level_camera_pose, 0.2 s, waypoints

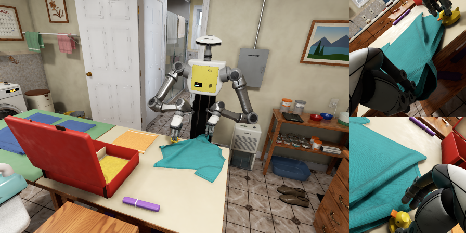R 42 629 1088, 0 100 0, -40 0 -92, 41, tips 14 23 134, 25 80 135, 7 81 135, -11 44 71. L 278 649 1181, -9 98 -19, 44 21 88, 0, tips 19 -54 132, 29 -61 138, 5 -42 130, -11 -51 131. Base. Camera 1497, 2 40 92, 100 -4 0
R511657522500600500460500408041t500500500i500500500m500500500r500500500 L569662545491598481544521588000t500500500i500500500m500500500r500500500 B500500500

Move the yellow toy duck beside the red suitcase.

R511659522500600499461500408045t499497500r501500500 L570662545491598482544520587000t503475486i491528488m500501499r500499500
